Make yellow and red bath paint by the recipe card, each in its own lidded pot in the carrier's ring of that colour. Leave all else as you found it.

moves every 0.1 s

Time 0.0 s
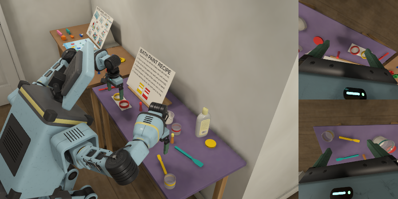C537 R512735466500600500434500575110e479687396 L454732565501600500434500575110e387691602

hold
R500499500 L500499500
R500495500e499495500 L500495500e502503501
R500490500e498489500 L499489500e503503501
R500485500e498483500 L500485500e503498500
R499482499e498479499 L500482499e502493499
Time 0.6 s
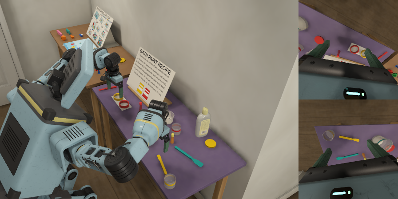C537 R512730466500600500434500575110e479683396 L454727565501600500434501575110e388691602

R500479499e497476500 L500479499e502489498
R500475500e496475501 L500476500e502488497
R500476501e497477501 L500476501501500500500e502488497
R500479500e497478500 L500479500e501487497
R500481500e498479500 L500481500e500486498
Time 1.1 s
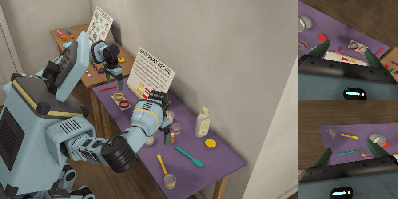C537 R512718466500600500434500575110e477669397 L454715565501600501434500575110e389684601

R500480500501500499500e498479500 L500480500e500485498
R500479500e497478500 L500479500e500485497
R500480500500500500500e498479501 L500480500e500485498
R500480500e499479501 L500480500e500485497
R500478500e498477501 L500479500e500484497
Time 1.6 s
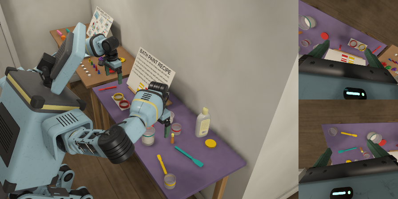C537 R512706466501600501434500575110e476658397 L453703565501600501434500575110e389675599

R500479500e498477501 L500479499500500499500e499483497
R500481500e498479500 L500481500e499483497
R500481499e498479500 L500480500e500483497
R500479500e497477500 L500479500e500483496
R500479500e498477500 L500479500e499483496
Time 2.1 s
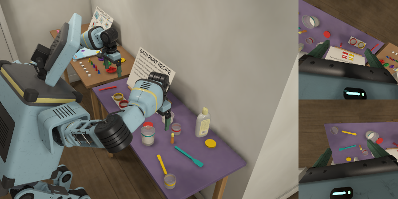C537 R512695466501600501434500575110e475645398 L454692565502600501434501575110e389666597

R500477500500500499500e497476500 L500478500e499481495
R500479500e497476500 L500479500e499481495
R500480500e497476500 L500480500e498482495
R500480500e497475500 L500480499e498481495
R500479499e496474500 L500479499e497480494
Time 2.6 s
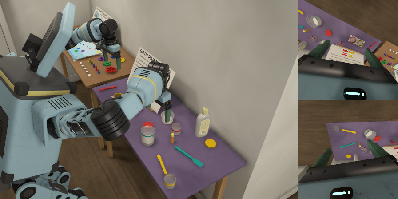C537 R512684466501600501434500575110e473632398 L454681565502600501434501575110e388655595

R500479499e496474500 L499479500e497481493
R500479500e496473501 L499479500501500500500e497481492
R500479500e495472502 L500480500e496481491
R500482500e495474502 L501483500500500500500e496484490
R500487500e496476503 L501487500e496487489
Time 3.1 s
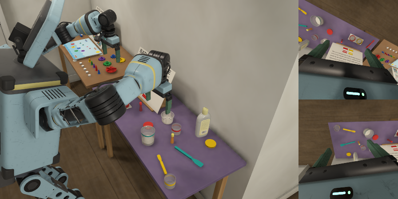C537 R511673466501600501434500575110e471617399 L453670565502600501434500575110e387645590

R501491500e497478504 L501491501499500500500e495489488
R501496500500500501500 L501497501499500501500e498497491
R501501501499500501500 L501502501e502504496
L501505501
hold
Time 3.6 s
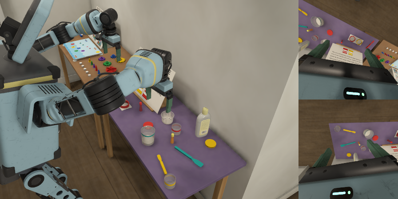C537 R512671466499600499434500575110e471611401 L454668565500600500434500575110e386644586

hold
hold
R500499500 L499485500500501500500e498484498
L498474501500504499500e494470498
L492475505503514497500e484468505
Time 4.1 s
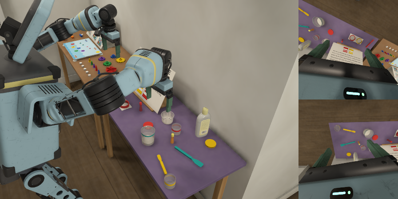C537 R512670466500600500434500575110e471611401 L454663565501600500435500576110e385637586

L484486509505525496500e474473514
L481491512506531495500e468475518
L481493513506532494500e467482519
L481493512506533495500e470493519
L481493511506533495500e473500518
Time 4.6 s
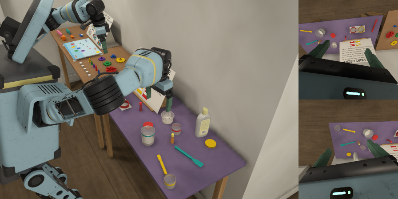C537 R512670466500600500434500575110e471611401 L444657571513599508487494599110e369627595

L481493510506533495500
L481492510507533494500
L481494512507532495500
L481494513507532495500
L482496517509532495500
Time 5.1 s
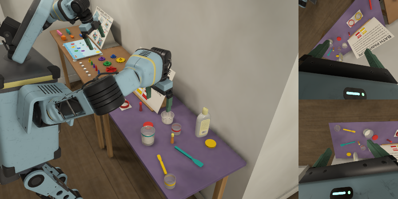C537 R512670466500600500434500575110e471611401 L433653578528596508546479586110e354631604

L483499522512532495500e468509513
L485502527514530495500e468509511
L486504531516529495500
L486505533517528496500
L486505533518527497500
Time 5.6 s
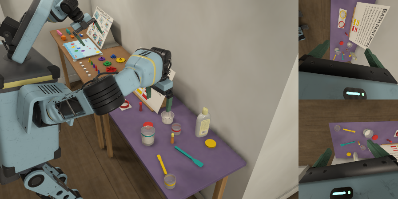C537 R512670466500600500434500575110e471611401 L425655593543589513580456540110e336638610

L487505532520525497500
L488505532521525497500
L489504531521524498500
L491504529522523499500
L495503527524522500500
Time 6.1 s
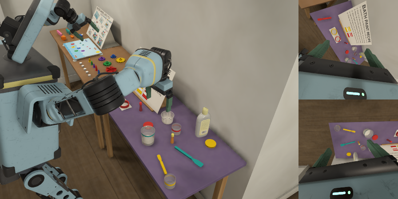C537 R512670466500600500434500575110e470611401 L419657609554581523584448486110e319645612

L498502524525521501500
L500502522525521502500
L501502521525520503500
L502501521525519502500
L502501520525519502500
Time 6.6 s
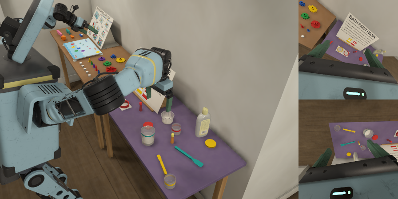C537 R512670466500600500434500575110e470611401 L419658623565567537567474430110e311649611

L502502519524518503500
L502501516522516502500
L501501509513510501500
L500500503
hold
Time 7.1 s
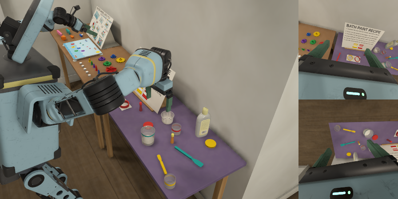C537 R512670466500600500434500575110e470611401 L419659629571558540549500413110e307651610

hold
hold
R500500499
R501500498500499500500
R503499495501497499500
R505498492501496498500
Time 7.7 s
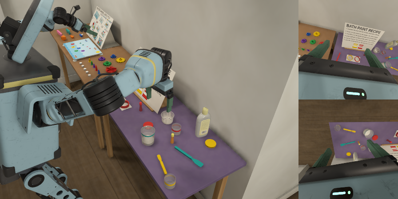C537 R513670465501600501432500573110e470611400 L419659630571558540549500413110e307651610

R506498489501495497500e496503490
R507499487501494497500e494502488
R507499485502492497500e494504486
R508498484502490496500e493506484
R509500482501489495500e493508483
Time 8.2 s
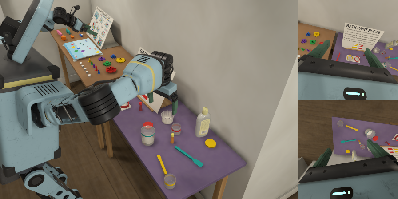C537 R517669458507600504423502563110e468614393 L419659629571558540549500413110e307651610

R510501481501488495500e493510482
R510500481502487494500e492511481
R509503481501485494500e493513481
R509505482501483493500e494517481
R509506484501482493500e494518482
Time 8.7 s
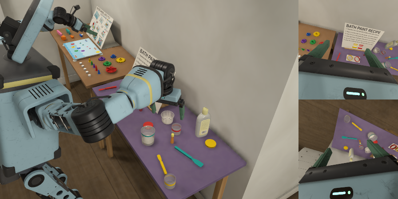C537 R522670447516598511409511540110e464621382 L419658629571557540549500413110e307651610

R509509486500481493500e495520484
R508508490500479492500e496521485
R507510494500477492500
R508510497499476491500
R508512502498475490500e502527492
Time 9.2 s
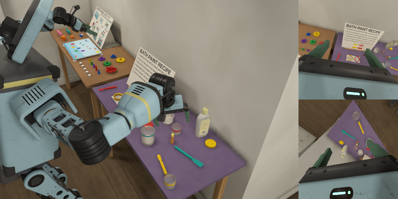C537 R527675442525595520403525500110e462633374 L419659629571558540549500413110e307651610

R507511507498474489500e503528494
R507510512498473488500e504526497
R506508517497472487500e506524500
R505506522496471486500e509523504
R505503527496471485500e512523508
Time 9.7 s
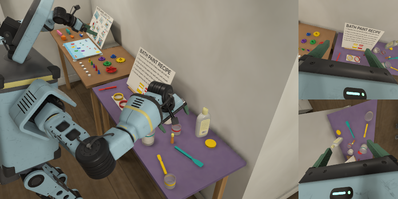C537 R530679449534589531425545452110e465648373 L419658629571557540549500413110e307651610

R504502530495471484500e512520509
R503498533494471483500e514518511
R502495535494471482500e514516514
R501489537494471481500e513511514
R499493538493473481500e515509518
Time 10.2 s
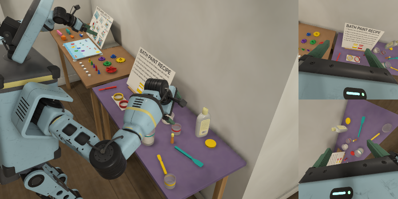C537 R532678468541580543480554418110e473657381 L419659629571558540549500413110e307651610

R498488540493474480500e515506519
R496486540493475481500e514504519
R494485540494476481500e514501521
R493485539494478481500e513499520
R492486537494480482500e512498519
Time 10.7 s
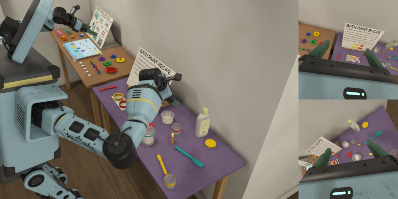C537 R529671489547570554538539416110e481659392 L419659629571558540549500413110e307651610

R491484536494482483500e511496519
R490485533495484484500e510494519
R489486530495485485500e509494518
R490488527495486487500e508494517
R491488523496489488500e506493514
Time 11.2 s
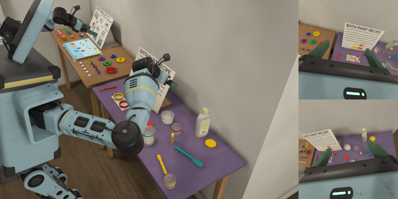C537 R524664506548563561568517429110e486656402 L419659629571558540549500413110e307652611

R492490519497491490500e504494511
R493492516498492492500e503495509
R495494511498494493500e502496506
R496497508499496496500e502497505
R498498504500498498500
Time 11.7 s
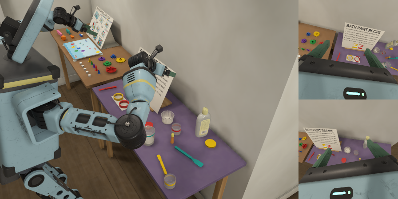C537 R520659515549558566580501440110e488653407 L419659629571558540549500413110e307651610

hold
hold
hold
hold
hold
B502497499
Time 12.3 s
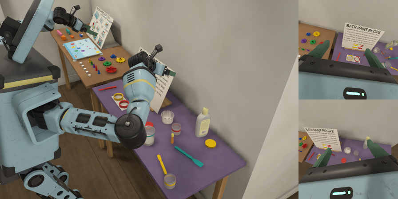C537 R520659515549557566580500440110e488653407 L419659629571558540549500413110e307651610

R500500500 B505493497
B508488494
B510483492
B512479491
B515476490
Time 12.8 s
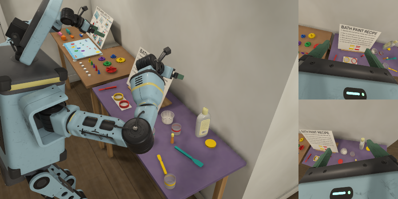C537 R531659508551557565579500438110e494653401 L433659625572558538547500412110e318652609

B517473488
B519470486
B520467485
B522465484
B522464484
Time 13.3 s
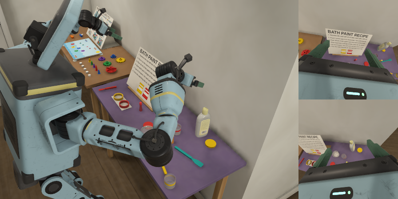C537 R550659494554557562575500434110e509653388 L458659616574558534542500409110e344652605

B523464484
B523463483
B523463483
B522464484
B521465485
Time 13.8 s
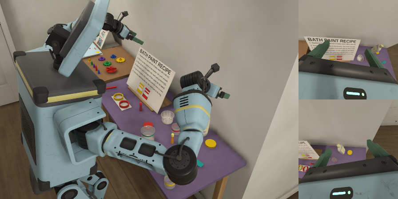C537 R576659473558557558571500429110e526653372 L493659600576558529536500407110e375651599

B520467485
B519470486
B517473487
B515476489
B513480491
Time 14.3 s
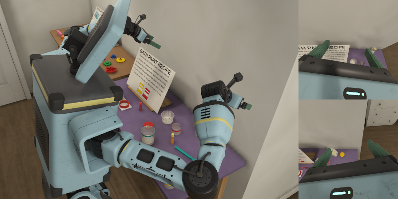C537 R591659458560557555567500426110e538653358 L514659590577558526532500405110e400651592

B510484493
B507488495
B505492497
hold
hold
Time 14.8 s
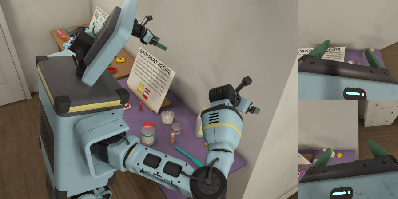C537 R597659452561557554566500425110e543653353 L522659585578558524530500405110e408651590

hold
hold
hold
hold
hold
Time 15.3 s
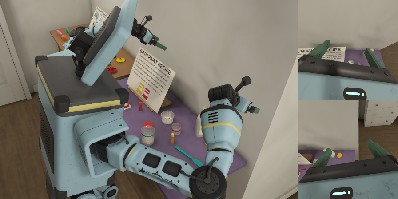C537 R597659452561557554566500425110e543653353 L522659585578558524530500405110e408652590

hold
L504510493500500499480
L510521484
L515531478501500498500
L517535475501499497500
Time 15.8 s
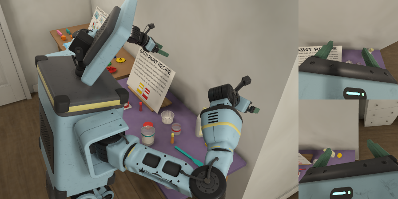C537 R597659452561557554566500425110e543653353 L527669578579556525530500405090e411654590

L518538473501499497500
L518538473501500497500
L517538473501500497500
L517538472501500497500
L518539472501500497500
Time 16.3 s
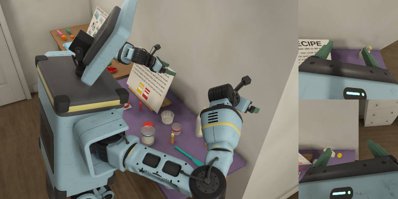C537 R597659452562557554566500425110e543653353 L537690562582551526531500405090e424665588

L518539473501499497500
L518538473501499497500
L518538472501500497500
L517538473501500497500
L517538473501500497500
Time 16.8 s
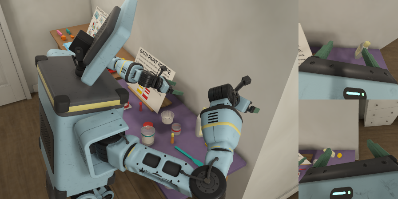C537 R597659452562557554566500425110e543653353 L547711547584546528531500405090e439680581

L517538473501500497500e524525480
L517538472501500497500
L518537472501500497500
L517538473501499497500
L517538473501499497500
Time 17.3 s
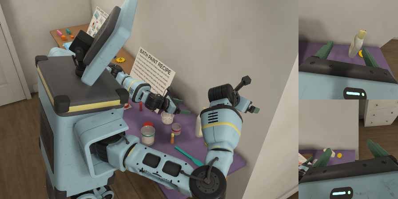C537 R597659452562557554566500425110e543653353 L557733532587540530532500405090e451695568

L516536474501500498500
L514530478501500498500
L510522484501500498500
L505512491
L501504498
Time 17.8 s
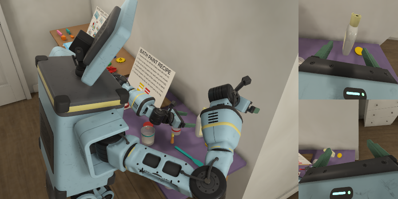C537 R597659452562557554566500425110e543653353 L563744523588537530532500405090e457705556

hold
hold
L500500500
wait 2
L511506501
L522512502
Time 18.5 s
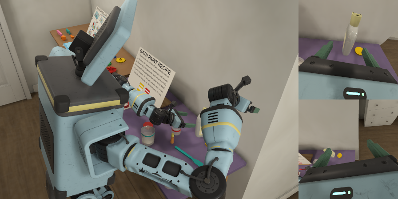C537 R597659452562557554566500425110e543653353 L564746524588537530532500405090e458705555

L527515504
L528517506
L528518508
L528517509
L524515508
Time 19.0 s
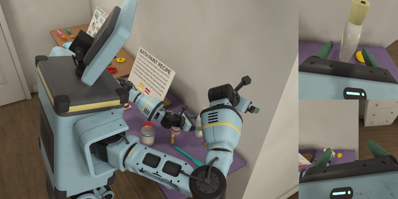C537 R597659452562557554566500425110e543653353 L580755527588538530532500405090e467706543

L519512506
L513508504
L508504503
L504502502
L501501500
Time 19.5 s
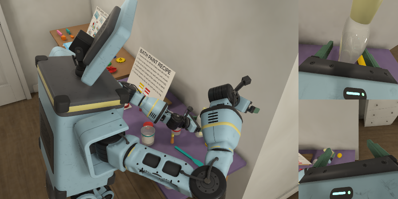C537 R597659452562557554566500425110e543653353 L586759530588538530532500405090e471705535

hold
L499500500500500500462
hold
L500500500
hold
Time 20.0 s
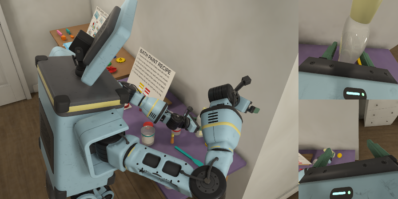C537 R597659452561557554566500425110e543653353 L586759530588538530532500405060e471705535

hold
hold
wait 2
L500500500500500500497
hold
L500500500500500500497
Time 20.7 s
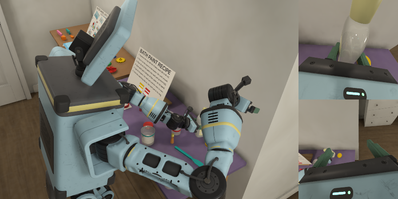C537 R597659452562557554566500425110e543653353 L586759529588538530532500405046e471705535

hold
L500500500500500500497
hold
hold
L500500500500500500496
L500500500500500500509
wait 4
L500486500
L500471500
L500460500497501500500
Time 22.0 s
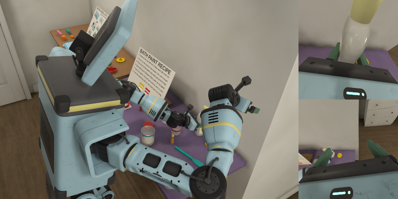C537 R597659452561557554566500425110e543653353 L586753529588538530532500405047e471703539

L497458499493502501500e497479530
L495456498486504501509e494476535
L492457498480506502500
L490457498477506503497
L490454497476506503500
